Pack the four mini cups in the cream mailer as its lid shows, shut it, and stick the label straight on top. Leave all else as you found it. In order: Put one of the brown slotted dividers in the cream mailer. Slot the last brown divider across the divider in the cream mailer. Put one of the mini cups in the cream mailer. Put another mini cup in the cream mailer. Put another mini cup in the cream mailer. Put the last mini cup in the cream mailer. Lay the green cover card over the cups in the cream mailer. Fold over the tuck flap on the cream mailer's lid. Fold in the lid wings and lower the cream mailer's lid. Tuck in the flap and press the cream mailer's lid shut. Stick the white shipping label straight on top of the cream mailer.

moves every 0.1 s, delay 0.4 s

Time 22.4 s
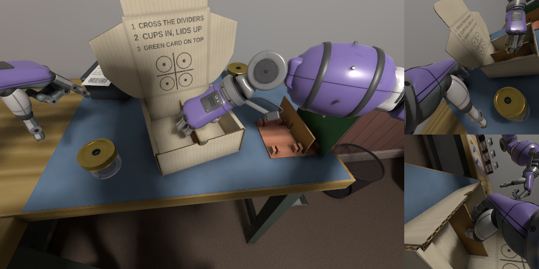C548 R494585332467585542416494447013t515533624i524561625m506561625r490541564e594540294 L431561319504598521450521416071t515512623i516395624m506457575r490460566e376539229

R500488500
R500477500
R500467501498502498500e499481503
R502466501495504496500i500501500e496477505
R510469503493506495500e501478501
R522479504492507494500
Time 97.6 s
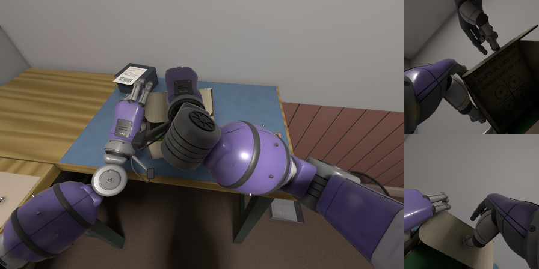C548 R486569345491575566491434574026t515518624i515576625m507543574r490540566e560585291 L461580351506524597480595477090t515506624i524400625m507400625r490460566e403587243

R499507508492500499500
Lt501499501
R500501501500500500500t501500500
hold
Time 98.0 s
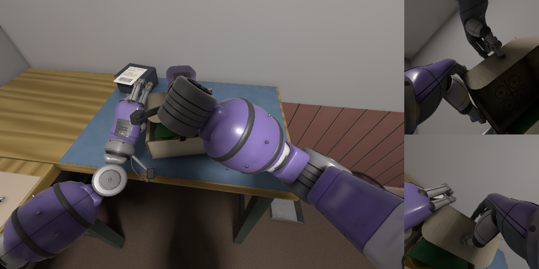C548 R485574349494589545488455589026t514518624i515576625m507543574r490540566e555581295 L461580351506524597480595477091t515507624i524400625m507400625r490460566e403587243

L499499500t502498500
R501502500500500500500 L492494496498500499500
R501503498500501500500t501500501 L483489492496499498500t501499500i500503500m500502500
R501506496502501500500 L474491492495499497500t499494500i500509500m500508500
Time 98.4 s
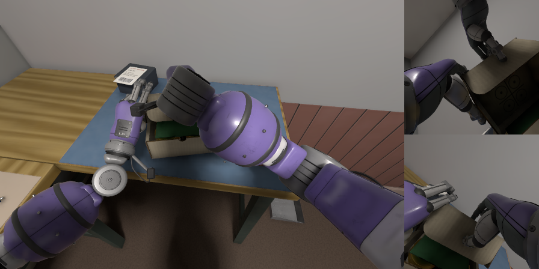C548 R485575350494591542488458590027t515518624i515576625m507543574r490540566e554581295 L461580351506524597480595477091t515507625i524400625m507400625r490460566e403587243

R500508495504500500500 L469497496495499497500t499489500i500512500m500512500
R501512494507500501500i500499500 L467503501495499497500t499489500i500511500m500512500
R501514493509500501500t500501500 L466506505495499497500t500490500i500512500m500512500
R501517491510500501500m499500500 L469510510495499497500t500490500i500512500m500512500
